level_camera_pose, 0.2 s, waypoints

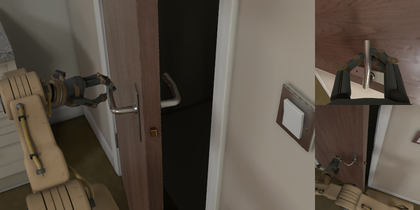R -142 679 894, 80 35 49, 30 -94 18, 9, tips 0 -12 122, 10 12 123, -10 10 123. Camera 1730, -2 63 77, 100 3 0
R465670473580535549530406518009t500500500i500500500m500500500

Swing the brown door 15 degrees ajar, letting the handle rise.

R460670473581536546532407517000t500530481i500472484m500475485
